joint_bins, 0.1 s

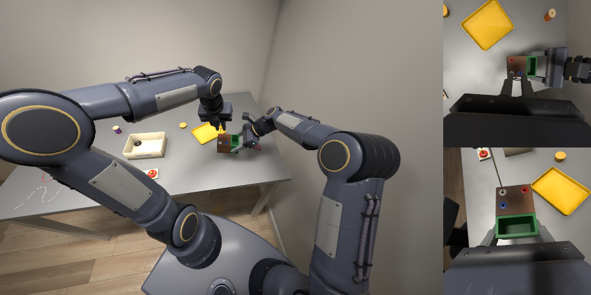R joints -34 58 -7 69 35 63 80, 462 191 92, -27 61 -74, 91 41 0, 70. L joints 8 -1 16 105 -21 62 34, 421 241 215, 28 -5 -96, 33 -93 15, 17. Torso joints 421. Camera 40 37 629, 55 29 -78, 47 -89 0

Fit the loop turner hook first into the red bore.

128 128 128 128 128 128 128 139 127 128 129 126 128 131 128 34 128
